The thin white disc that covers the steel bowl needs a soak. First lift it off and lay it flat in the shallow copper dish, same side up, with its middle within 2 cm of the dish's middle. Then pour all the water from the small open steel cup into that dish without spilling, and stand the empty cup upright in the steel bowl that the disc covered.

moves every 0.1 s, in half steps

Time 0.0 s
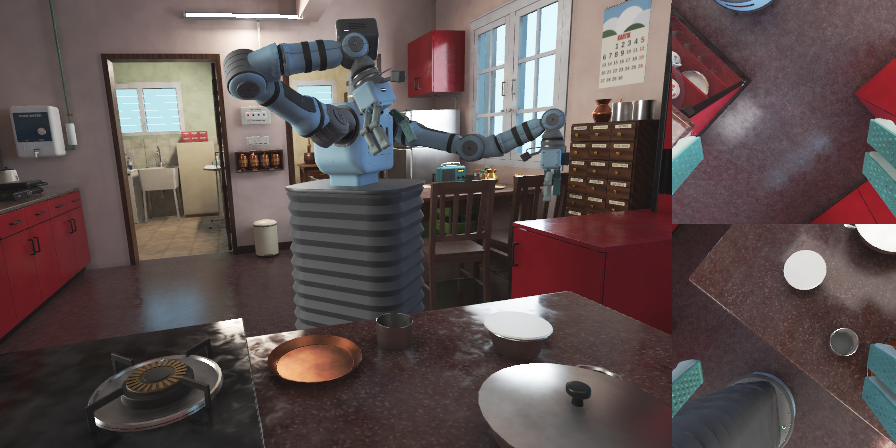C511 R533505489540590481438511422120e452463494 L659551571500600500552500585120e610511601

hold
R500500502
R506502510506496498500
R513504522514490496500
R523506537522482495500
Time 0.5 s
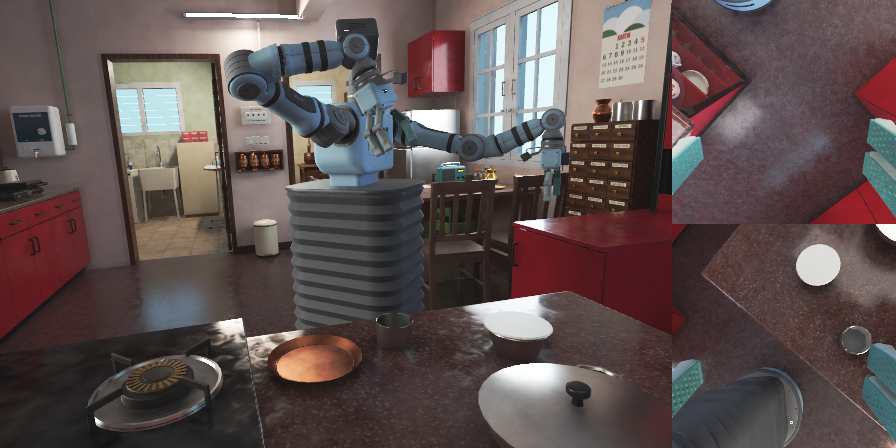C511 R535505492541590487441516421120e452464494 L659551571500600500552500585120e610511601

R533504551528476489500
R543496561536474483500
R550484567545472477500
R560468567551474467500
R571448558555480457500
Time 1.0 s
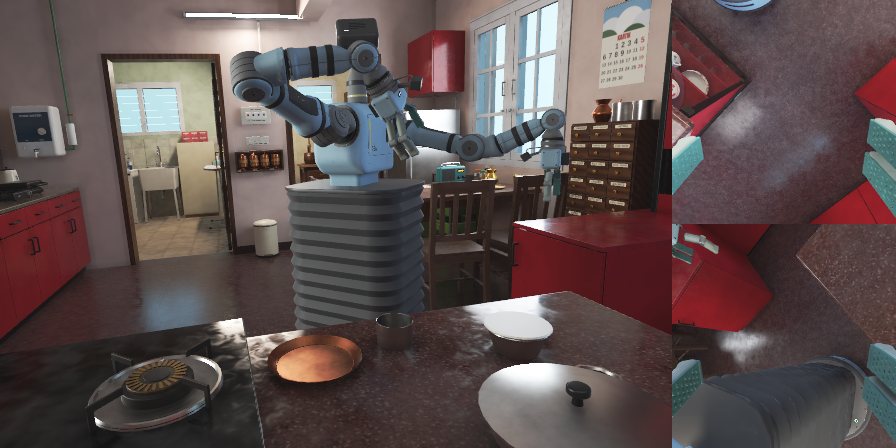C511 R549501510557575535470558424120e456465490 L659551571500600500552500585120e610511601

R579428538559490447500
R584416504559504443500
R589410460559520439500
R590420406555540441500
R584450350551562451500e514550480
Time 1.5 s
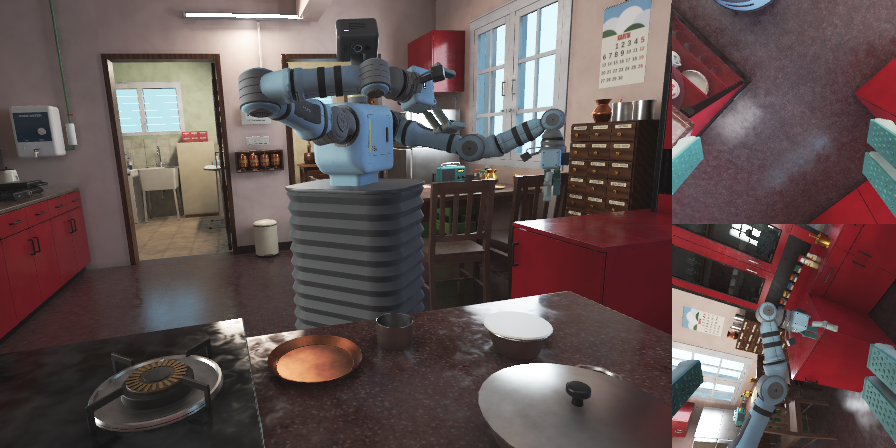C511 R571480499588513545503594467120e460474484 L659551571500600500552500585120e610512601

R567496298547584469500e510554484
R538562267544600493500e508560488
R501622276546604517500e500560492
R468656325545594535500e496556496
R447652393545578543500e498556498
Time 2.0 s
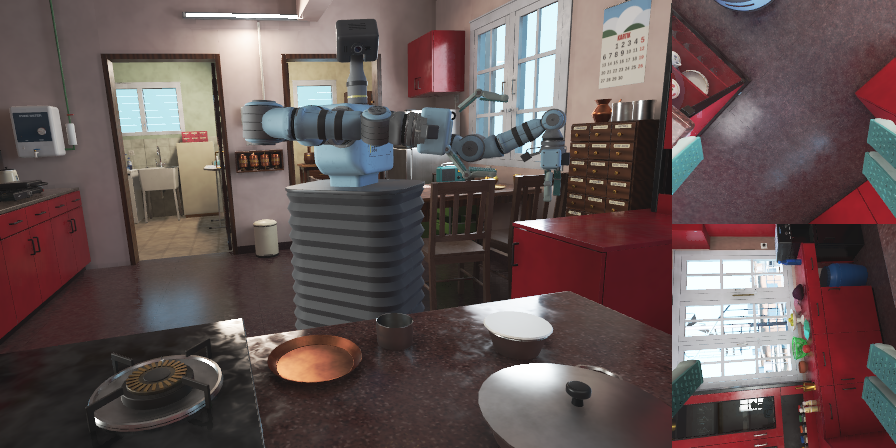C511 R574502449596513474488599506120e462490482 L659551571500600500552500585120e610512601

R437634444545566543500e498556504
R433612468547564531500
R431602474556570515500
R441600473564576496500
R465600475565574478500
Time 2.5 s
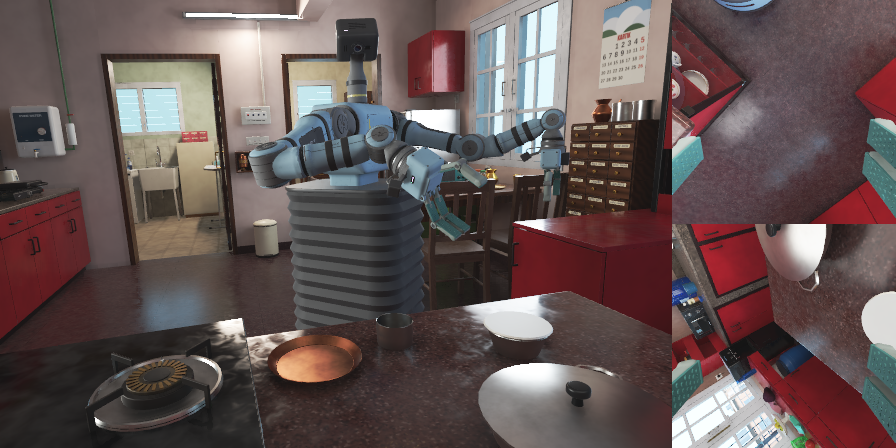C511 R558533437562552442493578562120e464512484 L659551571500600500552500585120e610511601

R490596486561568467500
R510592502557562467500
R524588521555556471500
R531582533551550475500
R537574543547544479500
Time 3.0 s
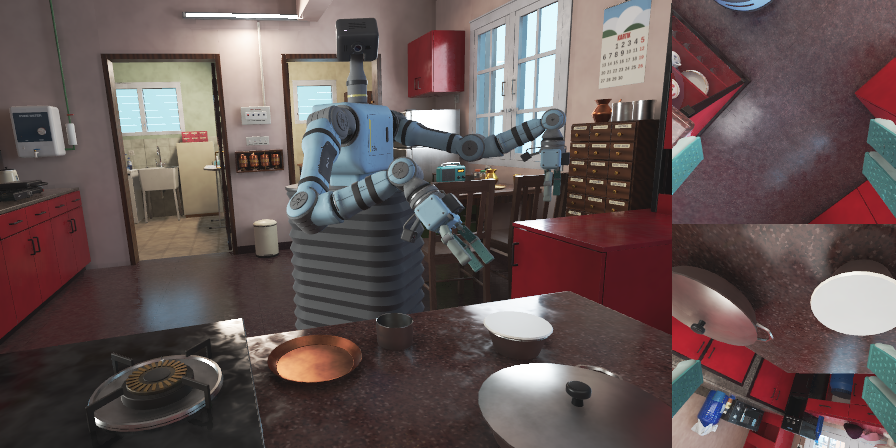C511 R562561440546570445555526579120e482540494 L659551571500600500552500585120e610511601

R539564547540536485500
R539554549536530487500
R537544547532524489500
R531532541526518493500
R523520533518512496500
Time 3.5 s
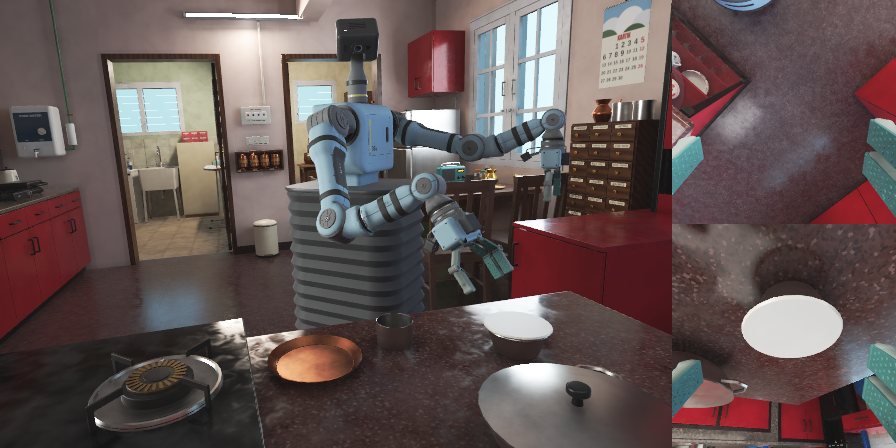C511 R572573452541580457574497567120e498550504 L659551571500600500552500585120e610511601

R515514524512508498500
R508506512508504498500
R502502502
hold
hold
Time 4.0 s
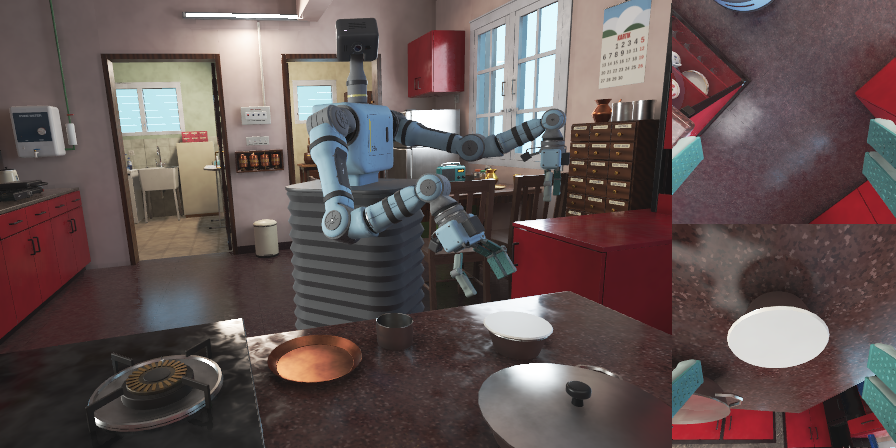C511 R573575454541582460576494564120e502551505 L659551571500600500552500585120e610511601

hold
R506502492
R516506482
R531512467
R543518449
R551522439498500500500
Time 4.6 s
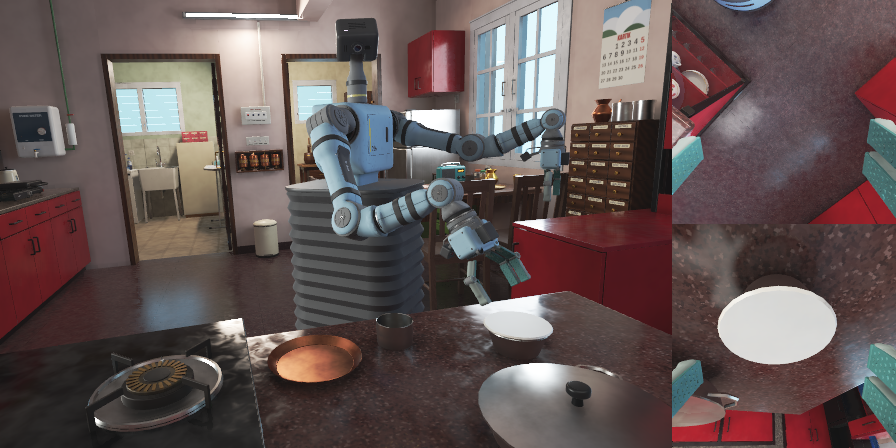C511 R580578447541582460576493565120e510548504 L659550571500600500552500585120e610511601

R553524439
R543526451
R531532463
R514536480
R504536494
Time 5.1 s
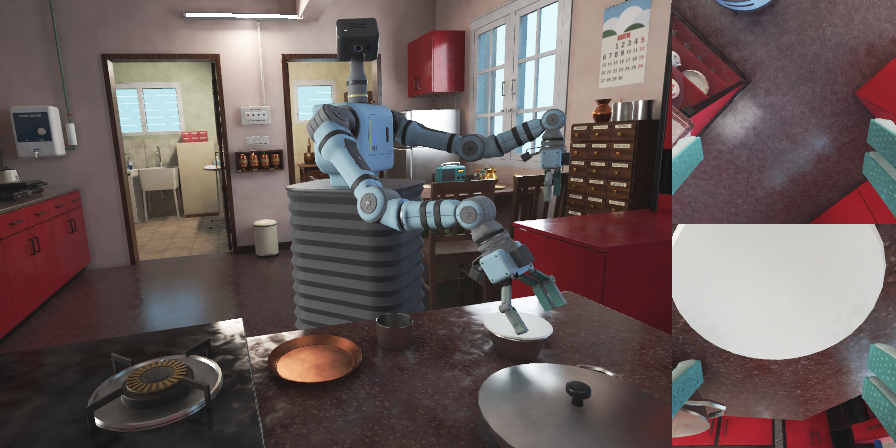C511 R590587435541582460576494565120e524539500 L659551571500600500552500585120e610512601

R498528504
R492518508
R488508512
R488502512
R490502512
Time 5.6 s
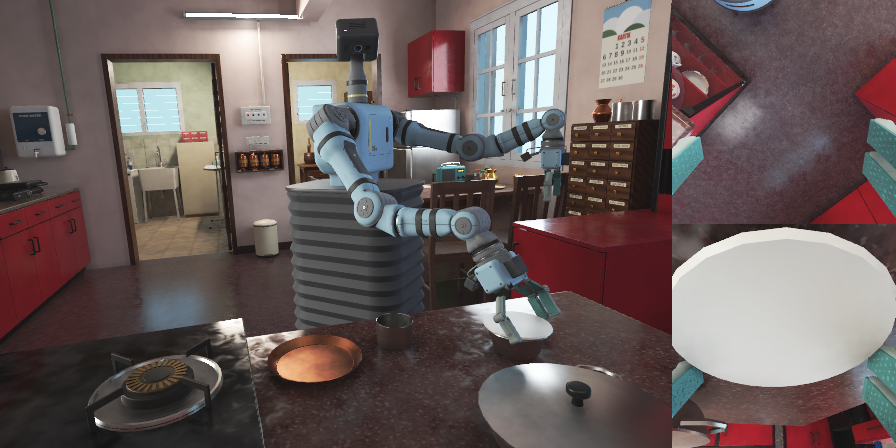C511 R588591437541582459576494565120e521542502 L659551571500600500552500585120e610511601

R492500508
R496500504
hold
R500500500500500500495
hold
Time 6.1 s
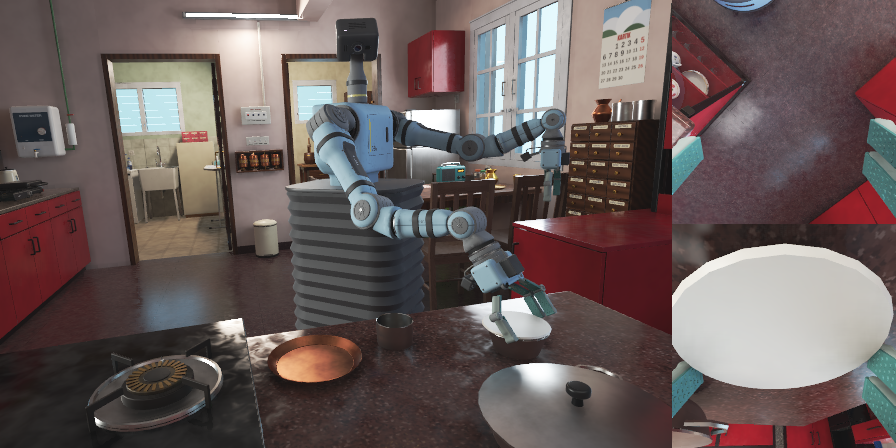C511 R587591438541582459576494565120e519544503 L659551571500600500552500585120e610511601

hold
hold
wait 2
R500496500 L500496500
R500484500e502484500 L500484500e500484500
R500468500e502466500 L500468500e500468500
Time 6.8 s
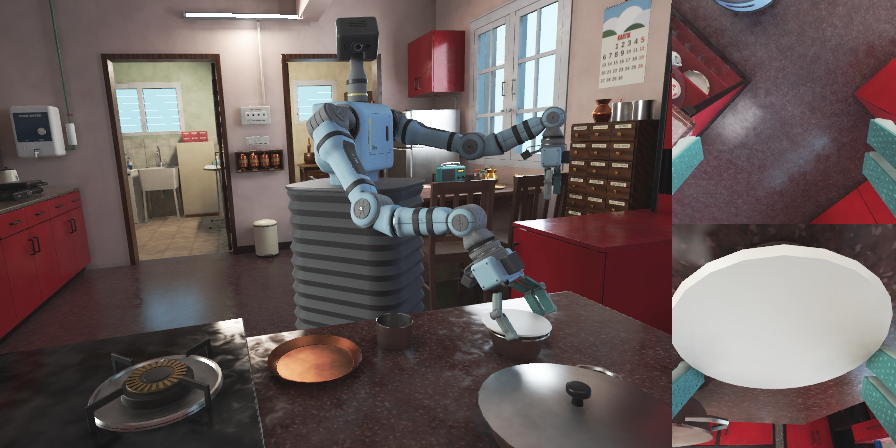C511 R587588438541582459576494565119e519543503 L659548571500600500552500585120e610510601

R500452500e500454500 L500452500e500454500
R498448502e500456498 L498448502e500452500
R498448502e500456500 L498448502e500454500
R500458500e500456500 L500458500e500458500
R500460500e502458500 L500460500e500458500
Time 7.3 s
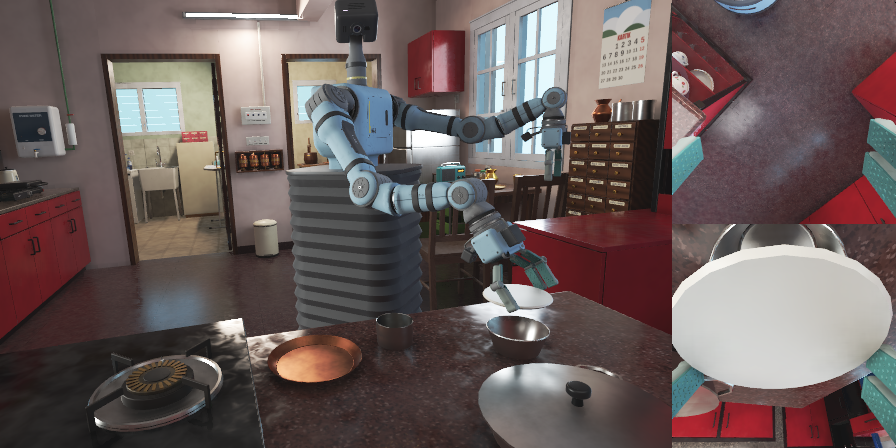C511 R587575438541582459576494565119e519531503 L659535571500600500552500585120e610498601

R500458500e500458500 L500458500e500458500
R500464500e502458500 L500464500e500462500
R500474500e502460502 L500476500e498468502
L500490500
hold
